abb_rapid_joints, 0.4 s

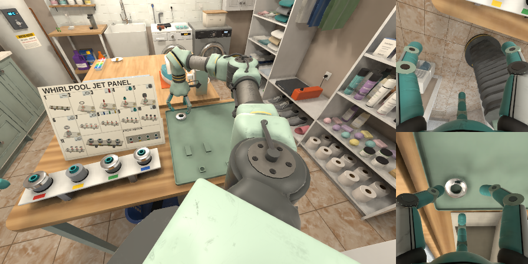R joints 89 71 -92 71 -122 105 43, 469 -584 83, 0 1 -100, -24 97 1, 71, tips 0 -44 146, 38 22 146, -38 22 146. L joints 110 25 -91 95 -111 118 -58, 484 88 261, 0 0 -100, 0 -100 0, 142, tips 0 82 147, 71 -41 147, -71 -41 147. Torso joints 380. Base. Head -59 45. Camera 68 -73 557, 36 -61 -71, -86 -51 0
T_ROB_R: MoveAbsJ [88.5,71.1,-92.2,70.9,-121.9,104.5,43.1], vmax, fine, tool0;
T_ROB_R: g_MoveTo 71.4;
T_ROB_R: Set_thumb [0.0,-43.8,146.0];
T_ROB_R: Set_index [38.2,21.8,146.4];
T_ROB_R: Set_middle [-37.6,21.8,145.9];
T_ROB_L: MoveAbsJ [110.0,24.7,-90.8,95.4,-110.9,117.8,-58.1], vmax, fine, tool0;
T_ROB_L: g_MoveTo 142.1;
T_ROB_L: Set_thumb [0.0,82.0,146.6];
T_ROB_L: Set_index [71.1,-41.0,146.5];
T_ROB_L: Set_middle [-71.1,-41.0,146.5];
Set_torso [380.1];
Set_base [0.0,0.0,0.0];
Set_head [-59.2,45.0];

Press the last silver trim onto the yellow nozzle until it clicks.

T_ROB_R: MoveAbsJ [88.0,68.5,-92.2,65.6,-121.4,103.3,41.0], vmax, fine, tool0;
T_ROB_R: g_MoveTo 71.7;
T_ROB_R: Set_thumb [0.0,-43.1,146.1];
T_ROB_R: Set_index [38.0,21.3,146.5];
T_ROB_R: Set_middle [-37.0,21.7,146.0];
Set_base [-0.1,-0.1,0.0];
